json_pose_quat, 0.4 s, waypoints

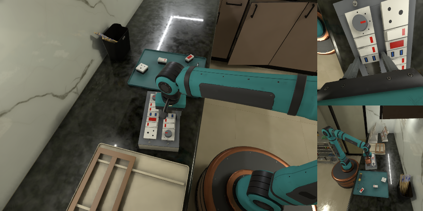R 505 -228 63, 0 0 -100, 100 -5 0, 62. Base. Camera 513 157 692, 6 -57 -82, -100 -6 -3
{"arm": {"position": [0.505, -0.228, 0.063], "rotation": [0.000, -0.725, -0.689, 0.000], "gripper": 0.062}, "base": [0.000, 0.000, 0.000]}

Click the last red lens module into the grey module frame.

{"arm": {"position": [0.496, -0.265, 0.113], "rotation": [0.002, -0.726, -0.688, 0.000]}, "base": [0.000, -0.001, 0.001]}
